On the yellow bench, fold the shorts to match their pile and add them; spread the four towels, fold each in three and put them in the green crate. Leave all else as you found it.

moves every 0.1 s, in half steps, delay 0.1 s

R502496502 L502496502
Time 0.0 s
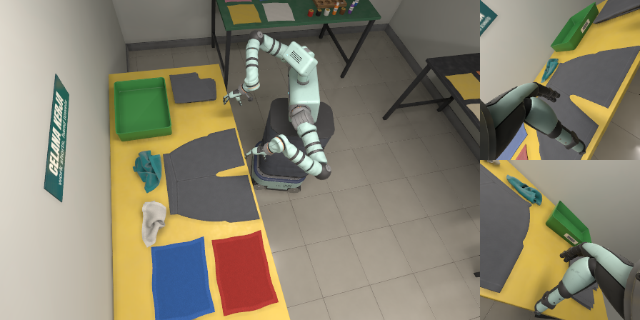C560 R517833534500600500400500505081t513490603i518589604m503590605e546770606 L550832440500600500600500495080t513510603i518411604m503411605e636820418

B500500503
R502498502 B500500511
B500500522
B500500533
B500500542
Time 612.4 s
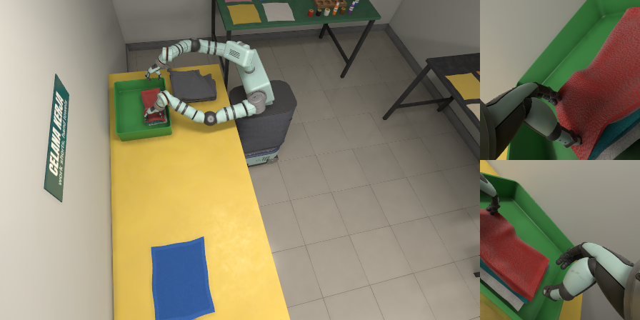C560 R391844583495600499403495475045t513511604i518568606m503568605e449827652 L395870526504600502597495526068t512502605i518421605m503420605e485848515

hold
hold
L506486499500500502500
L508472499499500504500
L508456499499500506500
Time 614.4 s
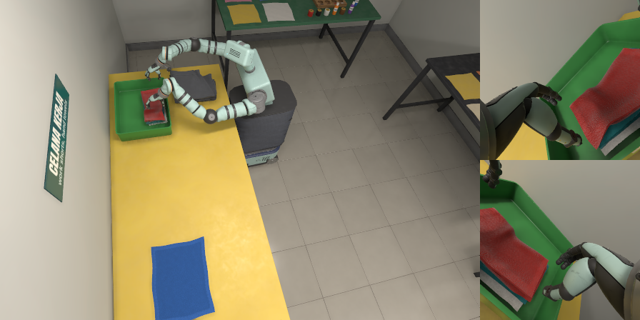C560 R391842583495600499403495475045t513511604i518568606m503568605e450825652 L402844529496600499597504526068t512502605i518420605m503420605e486840513

R508438501e521456478 L509440503e513438528
R506448501e521462478 L507448503e511444529
R502460502e519468481 L502460502e510450525
R498470500e517472483 L500468500e512454522
R500470500e517470483 L502470500e512454522
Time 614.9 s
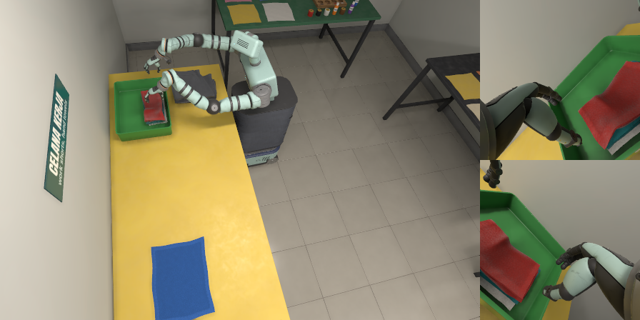C560 R392828584495600499403495475045t513511604i518568606m503568605e455814648 L403830530496600499597504526068t512502605i518420605m503420605e489825519

R502464502e519468481 L504466499e512450524
R504464499e521466478 L504464501e513448526
R502468500e520470474 L504466501e511446529
R500476500e522474474 L500476500e511448531
R500492500e518484477 L500492500500500498500e509460527
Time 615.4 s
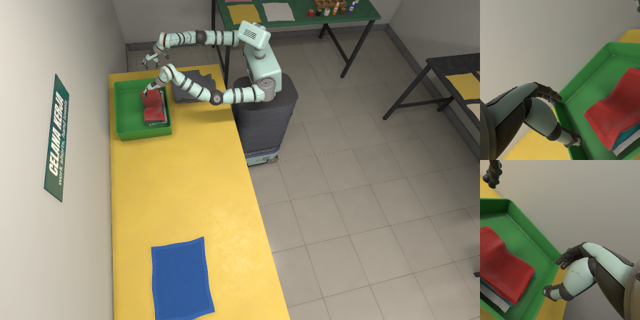C560 R391819583495600499403495474045t513511604i518568606m503568605e460804644 L402821529496600499597504526068t512502605i518420605m503420605e493811525

R500502500500500500500e509500482 L502504502e503484518
Le497500509
R502498502500500500500
R504492501
L506490501
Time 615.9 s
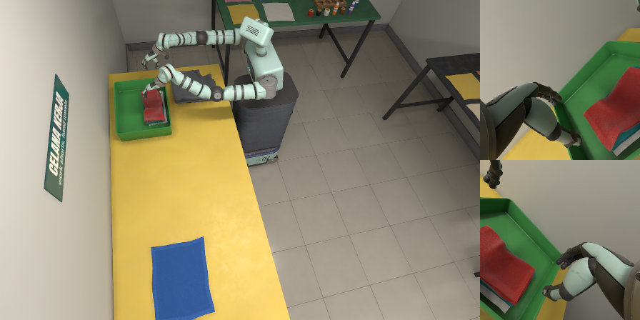C560 R390820583496600499403496474045t513511604i518568606m503568605e462804641 L401822529497600499597503525068t512502605i518420605m503420605e494808529

R508492511t500495500i500505500m500505500 L513492506t500495500i500506500m500506500
R510496525500496500500t500489500i500511500m500511500 L525496514500498500500t500489500i500512500m500511500
R513502542500492500500t500484500i500516500m500516500 L537502524500496500500t500489500m500511500
R516506560500490498500t500483499i500514499m500517500 L546504535500494500500t500496500i500505500m500505500
R520506572500490498500i500511498 L554502542502494500500t500497500i500502500m500503500
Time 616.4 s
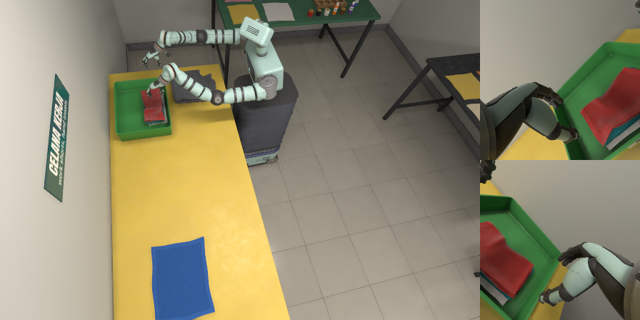C560 R392820590495600499405495471070t513498605i518582606m503581606e461806648 L407823533496600499596504528049t513492605i518431605m503430605e494813527

R521504574502488498500 L556502543502494498500t500497500i500503500
R520504572502488498500 L558504541500492498500t501483498i500512499m500506499
R520506572500488498500 L558504541500492498500t500498500i500501500m500501500
R518506572500488498500 L555504539502494498500i500497500e505532515
R518506572502488498500 L556504541502494498500e507522503
